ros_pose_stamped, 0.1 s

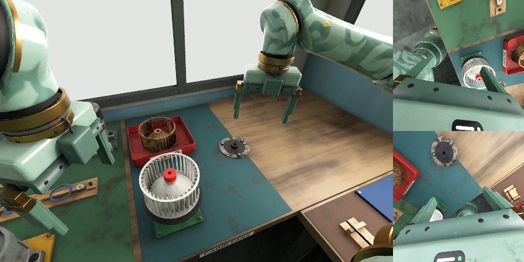R 414 -382 1074, 0 0 -100, -64 -77 0, 110. L 387 20 1095, 1 -1 -100, 76 -65 1, 110. Base. Camera 158 -43 1339, 67 -39 -63, -50 -86 0
right_pose: {position: {x: 0.4143, y: -0.3815, z: 1.0741}, orientation: {x: -0.940, y: 0.340, z: 0.002, w: 0.002}}
right_gripper: {position: 0.1097}
left_pose: {position: {x: 0.3868, y: 0.0204, z: 1.0952}, orientation: {x: 0.908, y: 0.420, z: 0.000, w: 0.007}}
left_gripper: {position: 0.1095}
base: {forward: 0.0000, left: 0.0000, turn_left: 0.000}

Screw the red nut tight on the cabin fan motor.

right_pose: {position: {x: 0.4146, y: -0.3819, z: 1.0741}, orientation: {x: -0.940, y: 0.340, z: 0.001, w: 0.002}}
right_gripper: {position: 0.1100}
left_pose: {position: {x: 0.3858, y: 0.0275, z: 1.0957}, orientation: {x: 0.907, y: 0.421, z: -0.001, w: 0.004}}
base: {forward: -0.0001, left: 0.0001, turn_left: 0.000}
